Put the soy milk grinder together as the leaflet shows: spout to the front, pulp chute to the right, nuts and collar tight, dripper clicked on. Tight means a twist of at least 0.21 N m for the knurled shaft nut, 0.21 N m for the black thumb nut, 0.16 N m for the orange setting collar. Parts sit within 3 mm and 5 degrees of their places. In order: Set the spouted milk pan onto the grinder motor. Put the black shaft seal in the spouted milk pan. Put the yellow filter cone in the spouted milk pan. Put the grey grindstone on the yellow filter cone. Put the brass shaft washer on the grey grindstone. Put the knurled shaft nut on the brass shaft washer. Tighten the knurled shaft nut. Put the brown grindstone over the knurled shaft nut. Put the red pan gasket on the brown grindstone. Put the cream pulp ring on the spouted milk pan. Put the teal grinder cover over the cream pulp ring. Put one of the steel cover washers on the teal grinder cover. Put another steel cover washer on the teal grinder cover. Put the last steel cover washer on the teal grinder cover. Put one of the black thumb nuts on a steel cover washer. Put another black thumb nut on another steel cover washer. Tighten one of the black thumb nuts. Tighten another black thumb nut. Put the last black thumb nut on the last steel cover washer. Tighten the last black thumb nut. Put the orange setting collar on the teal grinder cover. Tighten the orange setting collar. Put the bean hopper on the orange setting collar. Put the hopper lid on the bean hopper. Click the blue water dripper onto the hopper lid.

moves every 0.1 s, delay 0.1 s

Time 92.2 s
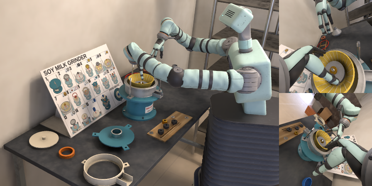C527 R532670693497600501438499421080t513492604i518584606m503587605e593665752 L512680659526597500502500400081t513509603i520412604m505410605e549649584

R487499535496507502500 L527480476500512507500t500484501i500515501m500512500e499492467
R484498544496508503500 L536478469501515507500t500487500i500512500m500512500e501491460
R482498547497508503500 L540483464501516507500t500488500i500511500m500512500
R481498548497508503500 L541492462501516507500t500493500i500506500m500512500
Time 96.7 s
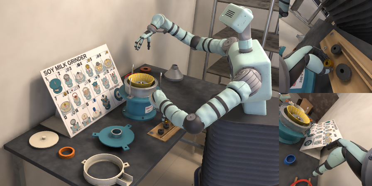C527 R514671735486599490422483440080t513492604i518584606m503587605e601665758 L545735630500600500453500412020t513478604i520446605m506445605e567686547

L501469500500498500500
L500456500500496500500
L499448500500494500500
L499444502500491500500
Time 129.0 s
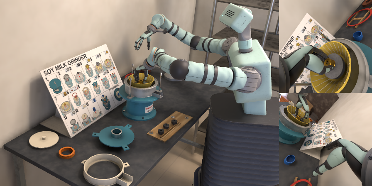C527 R514670735486599490422483440080t513492604i518584606m503587605e601665758 L510691659500600499578500437019t516476604i519444605m505446605e550636573

L503497502501519500500
L503497502501519500500t496476491m500508497
L504497502500519500500
L504497502500520500500
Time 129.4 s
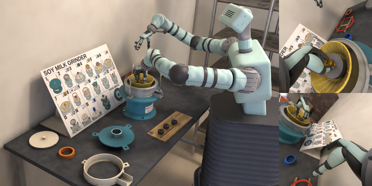C527 R514670735486599490422483440080t513492604i518584606m503587605e601665758 L510691659500600500558500419019t518476604i519443605m504447604e550640571

L504497502501520499500
L504497502501520499500t493476490i500513496
L505497502500519500500
L505497502500514500500
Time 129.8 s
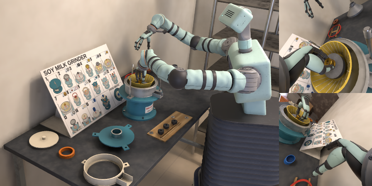C527 R514670735486599490422483440080t513492604i518584606m503587605e601665758 L510691659500600500533500406018t519476604i520443605m503448604e550645572

L505497503501510500500t491477491
L506497503501508500500
L506497502500508499500
L506497502500508499500t489477490
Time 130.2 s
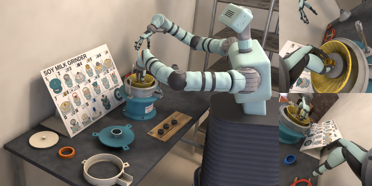C527 R514670735486599490422483440080t513492604i518584606m503587605e601665758 L510691659499600500521500402017t519475604i521443605m503448605e550647573

L506497503501508499500
L503498500500499500500
Lt488477490
hold
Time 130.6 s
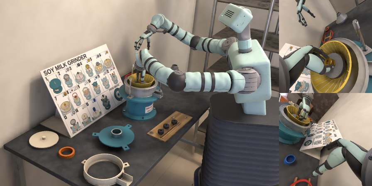C527 R514670735486599490422483440080t513492604i518584606m503587605e601665758 L510691659499600500519500402018t518475604i521443605m503447605e550647572

hold
hold
L501498499500500500500
hold
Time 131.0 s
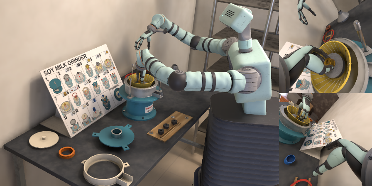C527 R514670735486599490422483440080t513492604i518584606m503587605e601665758 L510691659499600500520500402018t517475604i521443605m503447605e550647572

hold
hold
L501499499500500500500
Lt489477491i497514496m502508496
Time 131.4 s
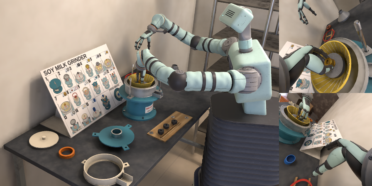C527 R514670735486599490422483440080t513492604i518584606m503587605e601665758 L510691659499600500521500402018t517475604i521443605m504447605e550647572

hold
hold
hold
Lt502482494i497517495m500509497
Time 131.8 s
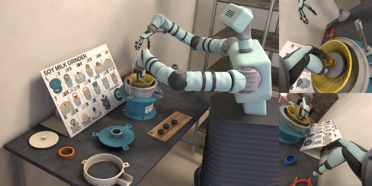C527 R514671735486599490422483440080t513492604i518584606m503587605e601665758 L509691659499600500521500402007t502466600i521443605m505448604e550647573

Lt513488496i497514496m499509496
Li497514496m499509496
Lt513489496m499509496
L504498497500501500500t511495499i497510497m500504498
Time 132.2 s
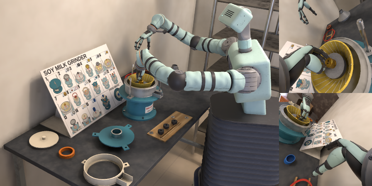C527 R514671735486599490422483440080t513492604i518584606m503587605e601665758 L509691659499600500521500402001t502461599i522444605m505451603e550647572

L505497498500502500500t508509503i498501499m501494501
L505497498500502500500t506520505i499495500m501487502
L505498498t507522505i499493500m501486502
Lt510519503i499494500m501488501
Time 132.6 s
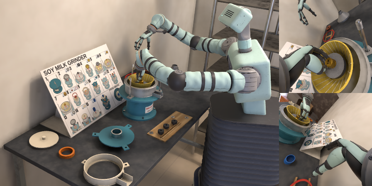C527 R514671735486599490422483440080t513492604i518584606m503587605e601665758 L510690659499600500519500402019t504474603i521441605m505443605e550648572

Lt509510501i499497500m500495500
Lt505503500m500499500
L500498499t501499500i500501500m500501500
L501488499500501500500t499498500
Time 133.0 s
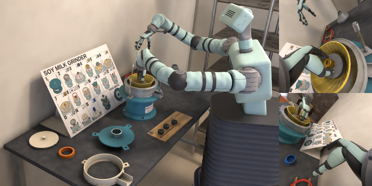C527 R514671735486599490422483440080t513492604i518584606m503587605e601665758 L510690659499600500519500402037t514486604i520437605m505436605e550648573

L502478498m500501500
L506476492501498500500
L510480484502496500500
L515487469502494500500
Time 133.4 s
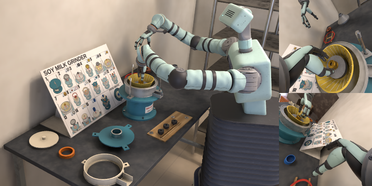C527 R514670735486599490422483440080t513492604i518584606m503587605e601665758 L512683657499600501520501402034t513484605i520438605m506437605e550643568

L518492455503492500500
L515496447504491500500
L510499445504491500500
L504501444503490500500e525498451
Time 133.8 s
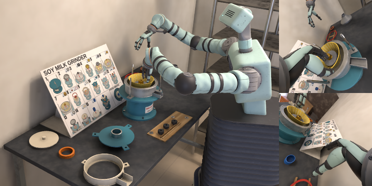C527 R514670735486599490422483440080t513492604i518584606m503587605e601665758 L518680638497600506532506405034t513484605i520438605m506437605e558641544

L497502444503490501500e527499456
L489504446503491501500e526502463
L482505447503491500500e523503471
L475504451503491501500e518502480
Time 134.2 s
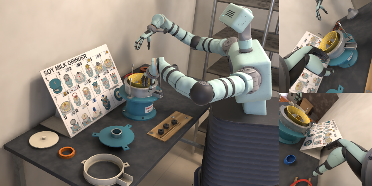C527 R514670735486599490422483440080t513492604i518584606m503587605e601665758 L516682614494599510545512412034t513484605i520438605m506437605e571641527

L471504455503491502500e512505487
L473503465502491501500
L477502475502493501500
L486500487501496501500
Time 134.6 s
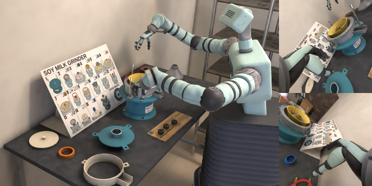C527 R514670735486599490422483440080t513492604i518584606m503587605e601665758 L504684597491599514556516419034t513484605i520438605m506437605e575643523

L496499496500498501500
L501498500
hold
hold
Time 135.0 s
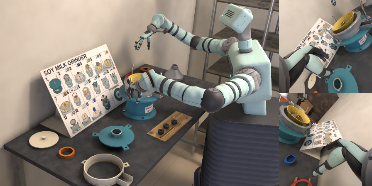C527 R514670735486599490422483440080t513492604i518584606m503587605e601665758 L501684594490598514558518421034t513484605i520438605m506437605e575643523

hold
hold
L501498501
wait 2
R501499500 L501500500
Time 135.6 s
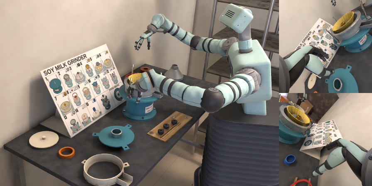C527 R514670735486599490422483440080t513492604i518584606m503587605e601665758 L501684595490598514558517421034t513484605i520438605m506437605e575643523

R500505499e499501501 L501505500e496512502
R500514499500500499500e499507505 L500514500500500499500e494527500
R499522500e499515508 L500523500e493538499
R498527501e499520509 L499527500e493541498
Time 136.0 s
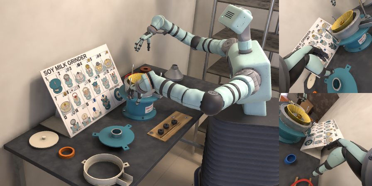C527 R514675735487599490422484440080t513492604i518584606m503587605e601669760 L501689595491599514558517421034t513484605i520438605m506437605e573653522

R500525500e500520509 L499525500500500500500e494538498
R503521500e500520508 L502521499e494534498
R503517500e499518507 L503517499e494530498
R503513499e498515507 L502513500e494528498
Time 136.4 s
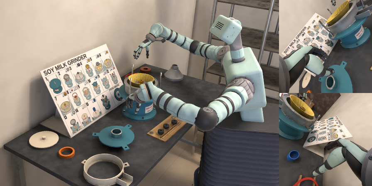C527 R513687735487599490421484440080t513492604i518584606m503587605e602677764 L501701595491599514558516421034t513484605i520438605m506437605e572668520

R503508499e498513507 L502508500500500501500e494526498
R503499499500500501500e499505505 L502500499e496518499
Re498499501 L502496499
R503495500
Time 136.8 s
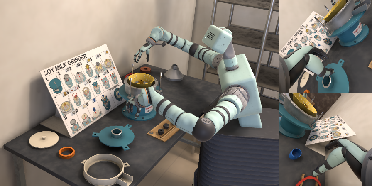C527 R513690735487599490422484440080t513492604i518584606m503587605e603679767 L501704595490599514558517421034t513484605i520438605m506437605e571674519

hold
hold
R493506510500503499500t500498500i500504499m500502501
R488511522501507498500t500497499i500505498m500503500 L500499500
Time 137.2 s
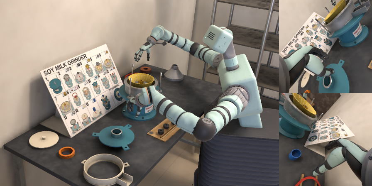C527 R514690735487599490421483441080t513492604i518584606m503587605e602680766 L501704595490599514558517421034t513484605i520438605m506437605e571674519

R487517534501509498500
R487521542501510498500
R489524547502511498500
R493525549503511498500
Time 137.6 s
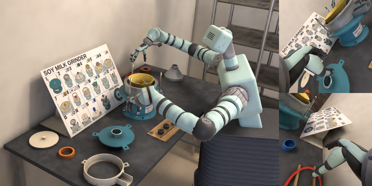C527 R507698751489599493413487452081t513490603i518586605m503589605e600681765 L501703595490599514558517421034t513484605i520438605m506437605e571674519

R498526549502511497500
R503526548502511497500
R508526548502511498500
R512526547502511498500
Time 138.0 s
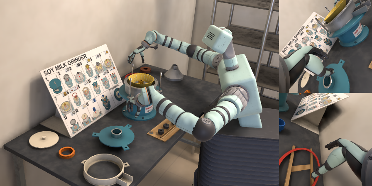C527 R506710773492600496406492466081t513489603i518585605m503589605e599683765 L501703595490599514558517421034t513484605i520438605m506437605e571674519

R517526547502511497500
R521525545501511497500
R526524542501511497500
R529523539501511497500
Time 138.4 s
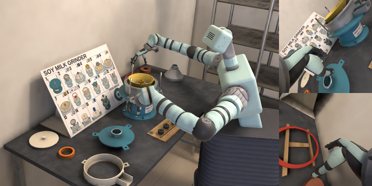C527 R513722793496600498402496482081t513489603i518585605m503589605e601685765 L501703595490599514558517421034t513484605i520438605m506437605e571674519

R527518531501510497500
R522512521501508497500
R513506510501505499500
hold
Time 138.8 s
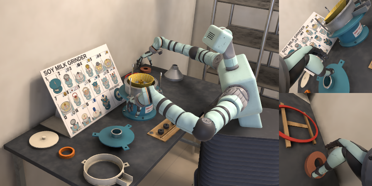C527 R523730806500600499400500495081t513489603i518585605m503589605e605686767 L501703595490599514558517421034t513484605i520438605m506437605e571674519

R501498499
hold
hold
hold
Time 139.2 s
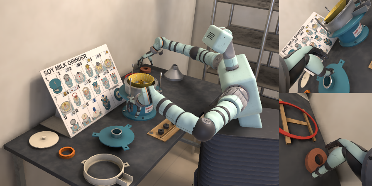C527 R523730806500600499400499496081t513489603i518585605m503589605e605686767 L501703595490599514558517421034t513484605i520438605m506437605e571674519

hold
R502498499
R503498498
R502498498
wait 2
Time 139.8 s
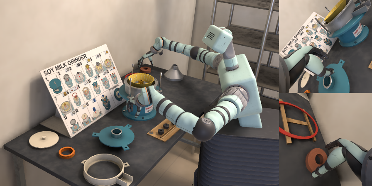C527 R523730806500600499400500496081t513489603i518585605m503589605e606686767 L501703595490599514558517421034t513484605i520438605m506437605e571674519

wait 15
R502499499
R502506499500500499500
R501513500
R501514500
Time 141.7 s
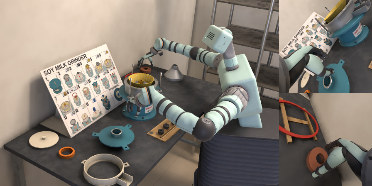C527 R523733807500600499400500496081t513489603i518585605m503589605e605688766 L501703595490599514558517421034t513484605i520438605m506437605e571674519

R501512499501500500500
hold
R502500498i500504499
hold
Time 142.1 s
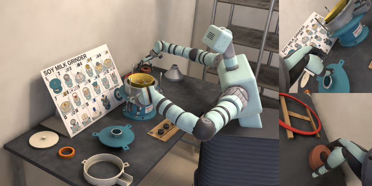C527 R523737807500600500400500496081t513489603i518586605m503589605e605689766 L501703595490599514558517421034t513484605i520438605m506437605e571674519

Rt500507501i500502499m500496500
R501498499t500510501i499500500m500494500
Ri500499500m500494500
Rt500501501m500494501
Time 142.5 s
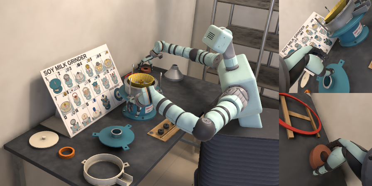C527 R523737807500600500400501496077t513496604i517587605m503585605e605689766 L501704595490599514558517421034t513484605i520438605m506437605e571674519

Rt500506501i500497501m500498500
Rt500518501i500491502m500494500
Rt501530499i500484503m500491500
Rt501531498i499481503m500488500
Rm501487500
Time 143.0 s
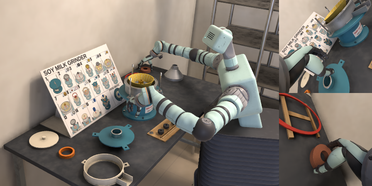C527 R523737807500600500400500496073t513499605i518585605m503584605e605689766 L501703595490599514558517421034t513484605i520438605m506437605e571674519

Ri499481503
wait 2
R501484498500499500500
R501469496500497500500
R501457486500492500500
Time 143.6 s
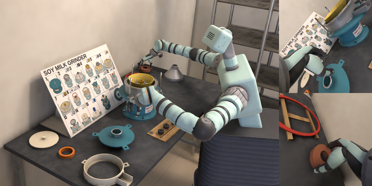C527 R523731806500600500400500494073t513499604i518585606m503584605e605686767 L501704595490599514558517421034t513484605i520438605m506437605e571674519

R500451475500486500500
R498451466500483500500
R497455459499481500500
R496460453499480500500
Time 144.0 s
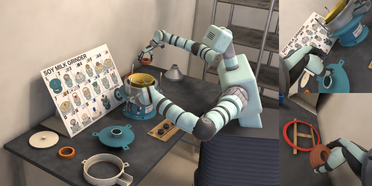C527 R522711793500600501405501470073t513499604i518585606m503584605e608677769 L501703595490599514558517421034t513484605i520438605m506437605e571674519

R496464450499480500500e494492498
R497466449499481500500
R496468447499481500500
R496470446499480500500
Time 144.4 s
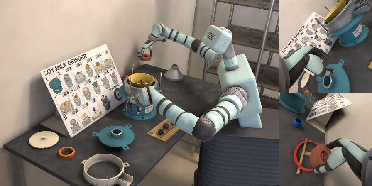C527 R520697771500600501417501444073t513499604i518585606m503584605e606673768 L501703595490599514558517421034t513484605i520438605m506437605e571674519

R495472445499480500500
R495474445499480500500
R495475445499479500500
R496476444499479500500
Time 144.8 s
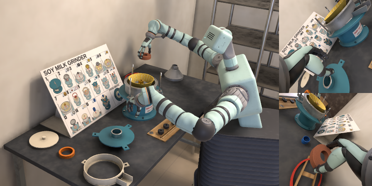C527 R518687747501600501438501421073t513499604i518585606m503584605e598670765 L501704595490599514558517421034t513484605i520438605m506437605e571674519

R496477443499480501500
R495478443499480501500
R495479444500480500500
R495481443500480500500
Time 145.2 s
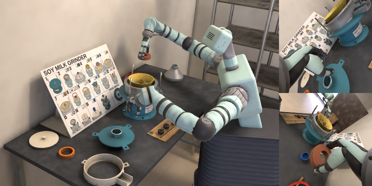C527 R516678722500600501465501406073t513499604i518585606m503584605e585667757 L501704595490599514558517421034t513484605i520438605m506437605e571674519

R496482443499480500500
R496484443499479500500
R496486443499479500500
R495488442499479501500
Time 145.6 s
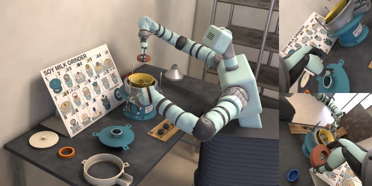C527 R514672697501600500497500400073t513499604i518585606m503584605e572662743 L501704595490599514558517421034t513484605i520438605m506437605e571674519

R495491442500478501500
R496496442500477500500
R496502444499477500500
R497513450499477501500
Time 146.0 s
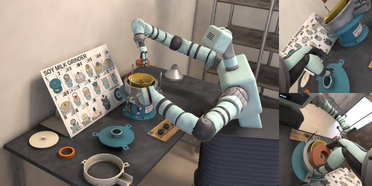C527 R512671671501600500532500405073t513499604i518585606m503584605e561656722 L501704595490599514558517421034t513484605i520438605m506437605e571674519

R498523459500479501500
R499527476500486501500
R501524491499492501500
R502514499
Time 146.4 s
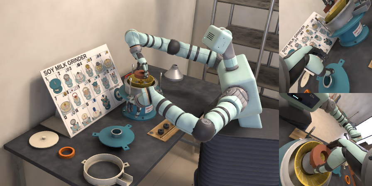C527 R511682659500600500553500415073t513499604i518585606m503584605e557659711 L501704594490599514558517421034t513484605i520438605m506437605e571674519

hold
hold
Rt502530498i498482502
hold
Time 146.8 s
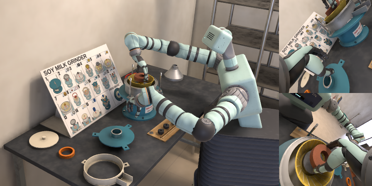C527 R511683659500600500553500415073t513499604i518585606m503584605e557660711 L501704595490599514558517421034t513484605i520438605m506437605e571674519

hold
R502498502
R503499503
hold
